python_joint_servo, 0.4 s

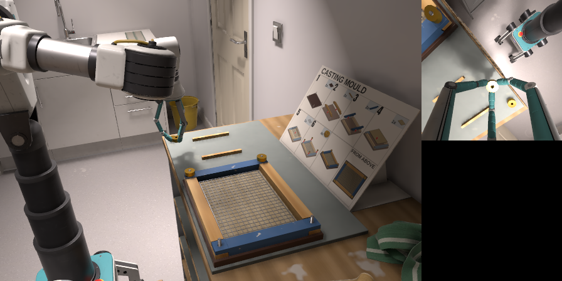R joints 80 30 -97 121 75 -84 -20, 454 -11 930, 0 1 -100, -37 93 0, 23, tips 0 -16 198, 16 10 199, -16 9 199. Torso joints 447. Base. Camera 316 -1049 1459, 21 86 -47, 96 -27 -6
arm.servo_j([1.389, 0.526, -1.701, 2.107, 1.308, -1.458, -0.344])
arm.gripper.move(0.023)
arm.move_thumb(0.000, -0.016, 0.198)
arm.move_index(0.016, 0.010, 0.199)
arm.move_middle(-0.016, 0.009, 0.199)
torso.move(0.447)
base.move(0.000, 0.000, 0.000)

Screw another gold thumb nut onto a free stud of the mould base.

arm.servo_j([1.451, 0.876, -1.740, 2.243, 1.340, -1.418, -0.980])
arm.gripper.move(0.009)
arm.move_thumb(0.000, -0.004, 0.195)
arm.move_index(-0.001, -0.001, 0.192)
arm.move_middle(0.001, 0.001, 0.193)
